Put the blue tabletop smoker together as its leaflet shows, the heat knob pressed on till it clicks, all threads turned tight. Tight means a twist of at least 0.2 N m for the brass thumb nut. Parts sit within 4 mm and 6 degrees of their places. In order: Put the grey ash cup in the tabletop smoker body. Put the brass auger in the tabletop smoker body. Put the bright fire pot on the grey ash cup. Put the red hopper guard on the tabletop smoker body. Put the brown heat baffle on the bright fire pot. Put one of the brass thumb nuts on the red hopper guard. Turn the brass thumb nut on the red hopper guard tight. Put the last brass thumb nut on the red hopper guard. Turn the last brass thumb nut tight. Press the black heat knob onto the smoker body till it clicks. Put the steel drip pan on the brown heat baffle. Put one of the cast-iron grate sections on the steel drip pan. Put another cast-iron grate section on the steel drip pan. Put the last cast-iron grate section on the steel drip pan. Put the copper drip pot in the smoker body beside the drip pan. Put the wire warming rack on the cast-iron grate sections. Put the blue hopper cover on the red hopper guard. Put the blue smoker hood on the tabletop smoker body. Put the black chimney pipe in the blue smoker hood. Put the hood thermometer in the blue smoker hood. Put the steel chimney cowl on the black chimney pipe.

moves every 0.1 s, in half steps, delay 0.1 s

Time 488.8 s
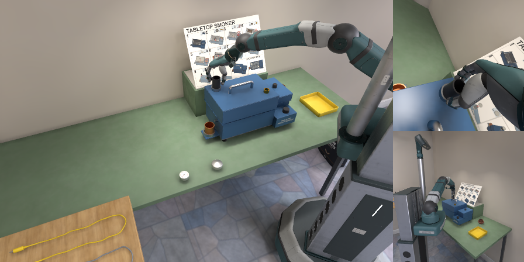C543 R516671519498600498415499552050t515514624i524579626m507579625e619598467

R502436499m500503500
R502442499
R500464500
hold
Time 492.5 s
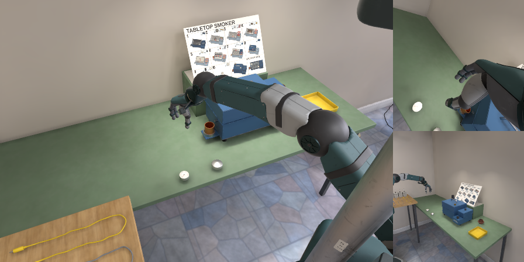C543 R479658431497600499435499576056t515511624i524582626m507582625e562595349

B494500498
hold
hold
hold
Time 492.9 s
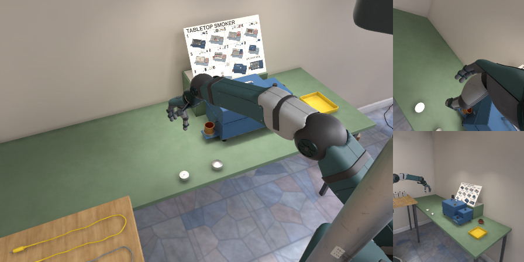C543 R478658430497600499435499576056t515511624i524582626m507582625e560595346

hold
R501524498 B500500500
R501554496500498500500
R500578492
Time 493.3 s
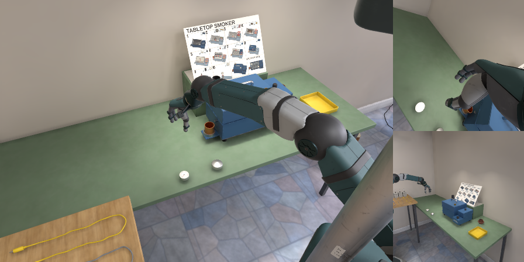C543 R478661429497600499435499576056t515511624i524582626m507582625e560595346

R499588490501496498500
R501598489
R501602489
R501604489501496498500
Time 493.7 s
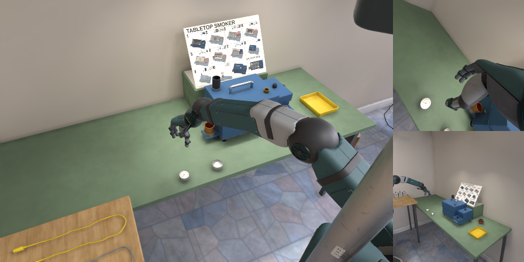C543 R478684427498600499434500575056t515511624i524582626m507582625e558601348

R501604489
R499604490502498499500
R499602490502498499500
R501594489501496498500
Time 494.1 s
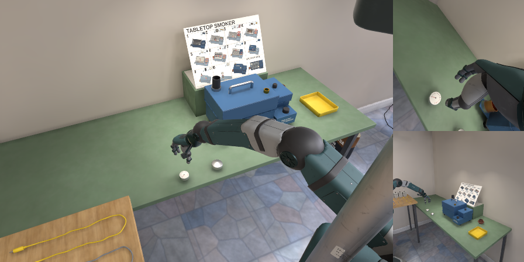C543 R478704425499600500432500573056t515511624i524582626m507582625e555608350

R502580491
R500564494
R499546498
R500524500
